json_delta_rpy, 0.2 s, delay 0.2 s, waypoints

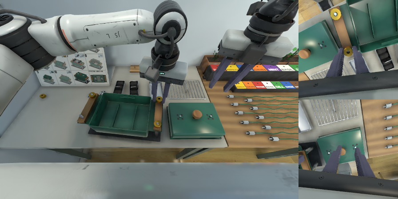R 399 -250 1013, 0 0 -100, -36 -93 0, 38. L 388 -40 949, 0 0 -100, 26 96 0, 26. Base. Head 0 55. Camera 142 0 1294, 57 0 -82, 0 -100 0

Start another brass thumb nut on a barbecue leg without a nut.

{"right": {"rotation": {"roll": 0.1, "pitch": 0.1, "yaw": 0.2}}, "left": {"position": {"x": 0.0, "y": 0.0, "z": -6.1}, "rotation": {"roll": 0.1, "pitch": 0.1, "yaw": -15.9}, "grip": 0.00}, "base": {"forward": -0.1, "left": 0.0, "turn_left": -0.1}, "head": {"pan": -0.3, "tilt": 0.0}}
